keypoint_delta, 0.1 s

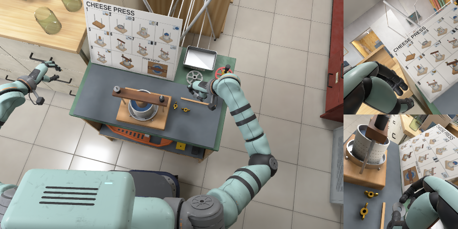R 97 940 365, -11 98 -14, -74 1 67, 9, tips 14 24 90, 15 54 92, 5 37 57. L -455 866 435, 30 89 35, -23 42 -88, 15, tips 13 -25 104, 18 -53 105, 4 -53 105. Base. Camera 1069, 0 96 29, 100 0 0

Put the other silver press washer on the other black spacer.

R480476493491499502499499498t500502499i501498499m500500500 L500500500499502496501498504t500500500i500500500 B500500500
